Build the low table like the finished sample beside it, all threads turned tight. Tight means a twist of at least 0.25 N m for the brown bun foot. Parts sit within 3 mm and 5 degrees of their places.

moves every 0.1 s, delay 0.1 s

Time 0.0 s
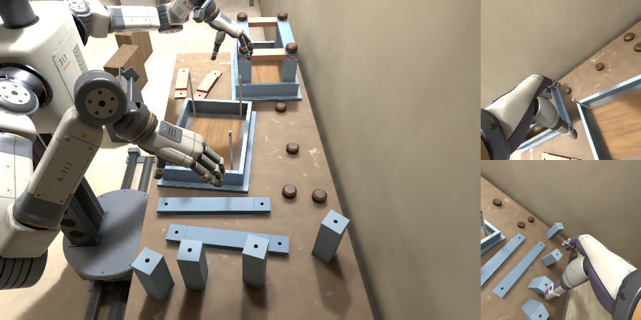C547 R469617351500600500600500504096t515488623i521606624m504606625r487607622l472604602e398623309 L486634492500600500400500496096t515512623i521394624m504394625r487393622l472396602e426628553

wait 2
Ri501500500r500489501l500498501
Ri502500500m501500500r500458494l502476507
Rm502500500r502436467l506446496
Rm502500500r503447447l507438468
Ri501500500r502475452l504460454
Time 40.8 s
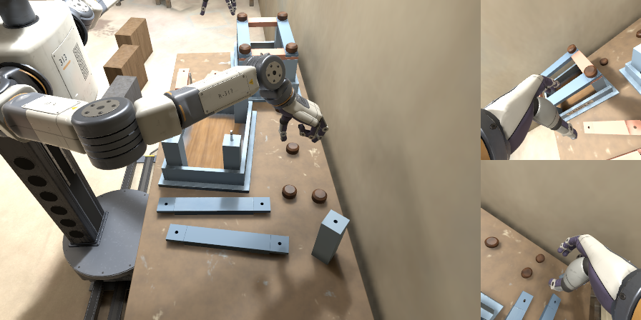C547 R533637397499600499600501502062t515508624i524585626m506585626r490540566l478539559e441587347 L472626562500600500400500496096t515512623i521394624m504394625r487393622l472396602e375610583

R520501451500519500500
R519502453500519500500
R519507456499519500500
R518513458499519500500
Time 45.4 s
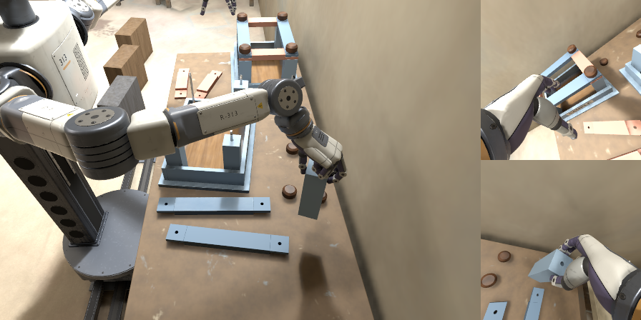C547 R538636371500600499595499470044t515516625i524575626m506575626r490541557l478541551e439589343 L472626562500600500400500496096t515512623i521394624m504394625r487393622l472396602e375610583

R479458531501483501500e490482494
R479458531500483500500e492484496
R478460530500483500500r500502499e493484498
R477465532501483500500
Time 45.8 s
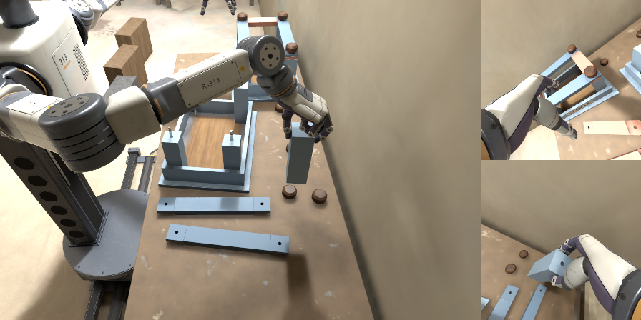C547 R529619384500600499600500495044t515516625i524575626m506575626r490542556l478542551e435581340 L472626562500600500400500496096t515512623i521394624m504394625r487393622l472396602e375610583

R475472535500483501500
R473481538500483501500
R471489541500483500500
R469495543501483500500e499496501
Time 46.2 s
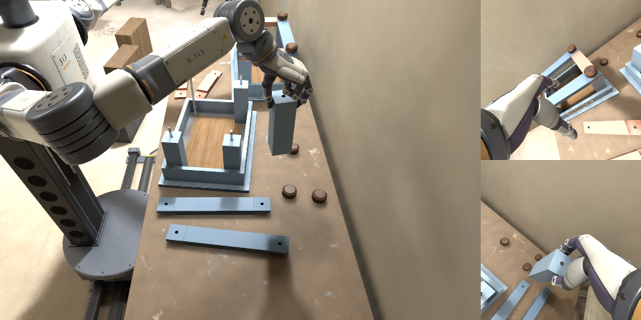C547 R517608400500600499598500520044t515516625i524575626m506575626r490543556l478542551e433576340 L472626562500600500400500496096t515512623i521394624m504394625r487393622l472396602e375610583

R469498544501483500500e501496504
R469499545500483501500e503497507
R469500545500483501500e505498509
R469499545500483500500e506497510
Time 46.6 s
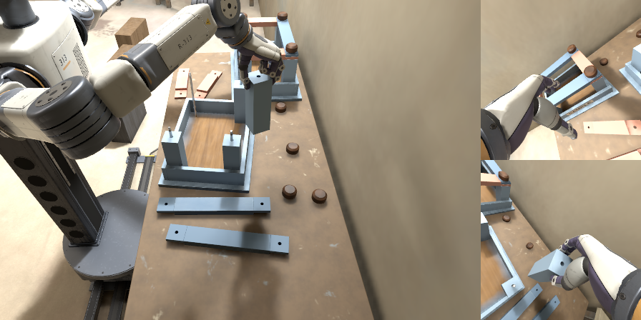C547 R504608419500600499590500545044t515516625i524575626m506575626r490543556l478542551e434575341 L472626562500600500400500496096t515512623i521394624m504394625r487393622l472396602e375610583

R468499544500483500500e507498512
R467499545501483500500e508498515
R468500545501483501500e509498518
R469499544500483500500e510497521
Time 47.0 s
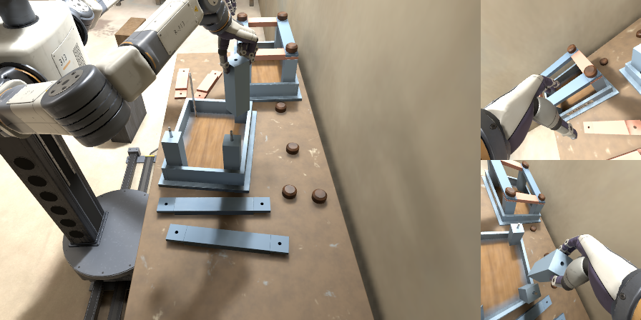C547 R490608438501600500576500566044t515516625i524575626m506575626r490543556l478542551e437574347 L472626562500600500400500496096t515512623i521394624m504394625r487393622l472396602e375610583

R469500544500483500500e510497523
R469499544501484500500
R468499545500483501500
R468499545500483500500
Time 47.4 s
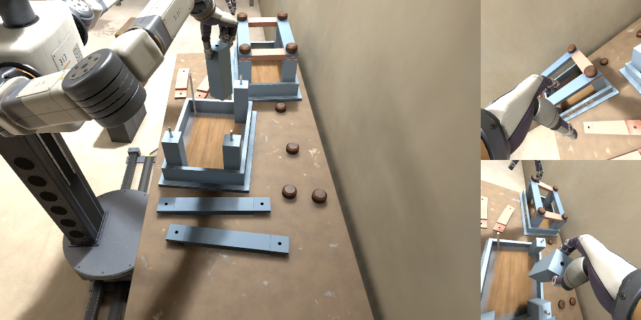C547 R477608457501600500557500582044t515516625i524575626m506575626r490543556l478542551e441572356 L472626562500600500400500496096t515512623i521394624m504394625r487393622l472396602e375610583

R469500544500484500500t500524495e509499531
R468499544501483500500e508498534
R468499544501483500500e507500536
R469500543500484500500e506502538
